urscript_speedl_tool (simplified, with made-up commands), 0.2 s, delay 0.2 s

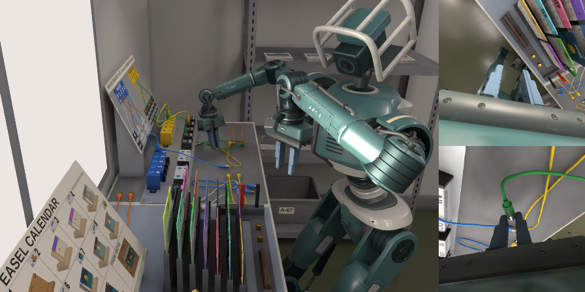R -6 743 1654, 19 95 -24, 77 1 64, 14. L 174 486 962, 0 100 -1, -61 1 79, 32. Base. Camera 807, 1 41 91, 100 -2 0

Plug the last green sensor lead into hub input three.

right: speedl(in_tool([0.019, 0.002, 0.051, 0.00, 0.00, 0.00]), a=5)
right: rq_move(239)
left: speedl(in_tool([0.000, 0.000, 0.000, 0.00, 0.00, 0.00]), a=5)
left: rq_move(181)
set_base([0.000, 0.000, 0.00])
